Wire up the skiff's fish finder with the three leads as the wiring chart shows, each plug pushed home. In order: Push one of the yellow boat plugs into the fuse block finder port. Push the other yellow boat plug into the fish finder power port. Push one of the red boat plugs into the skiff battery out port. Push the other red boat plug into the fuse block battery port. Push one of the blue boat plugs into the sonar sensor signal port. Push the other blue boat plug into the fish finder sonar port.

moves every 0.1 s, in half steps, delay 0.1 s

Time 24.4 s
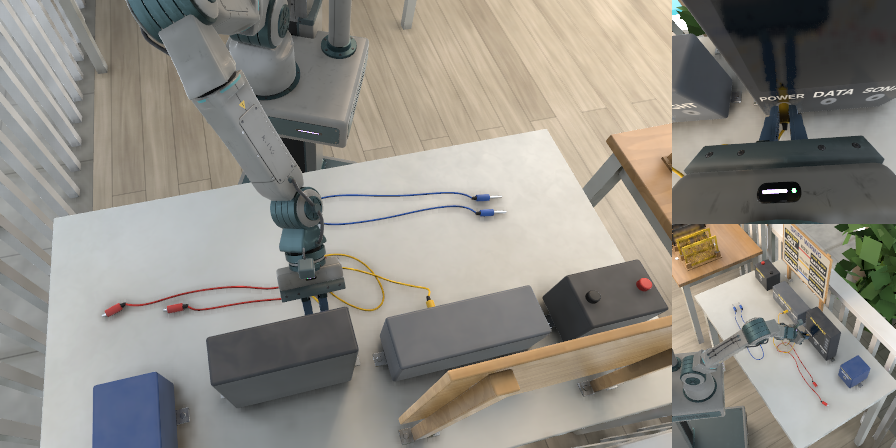C561 R495707309518566427403501477013e446601393

hold
hold
hold
R497498502
R491484516500506500500
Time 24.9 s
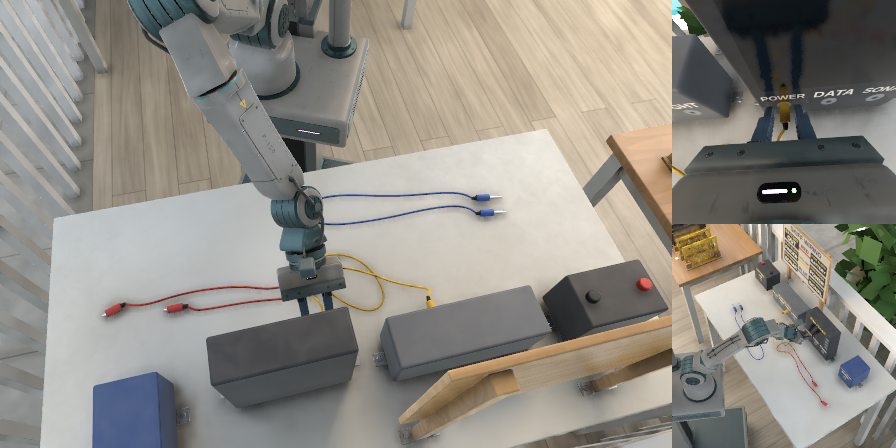C561 R496707309517566427403501477028e446601393

R482468531500514500500
R472460541498524501500
R459464540498532501500
R449474532498540501500
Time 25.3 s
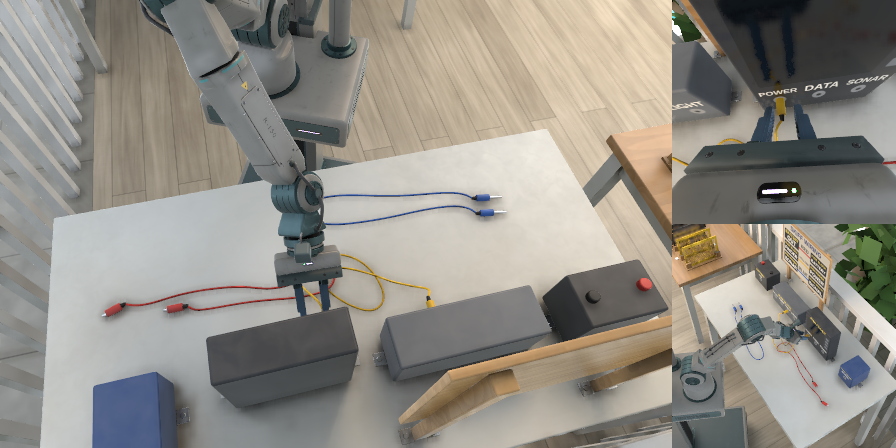C561 R492702314511566426401501486028e448595398

R444482523500542500500
R443490519500542500500
R441496513498542501500
R442500510498542501500
